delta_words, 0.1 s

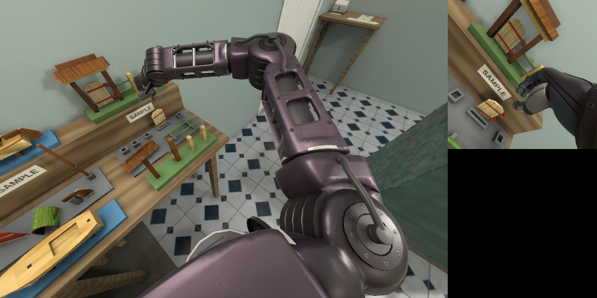R -267 326 473, -12 96 27, -82 -25 51, 16, tips 12 25 105, 20 54 106, 5 53 105, -8 34 56, -18 33 50. Base. Camera 1285, 0 81 58, 100 0 0

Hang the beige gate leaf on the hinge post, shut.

R left 7 down 43 away 3 tipaway 1 ccw 1 tipleft 1 open 1t500500500i500500500m500500500r500500500l500500501 B500500500
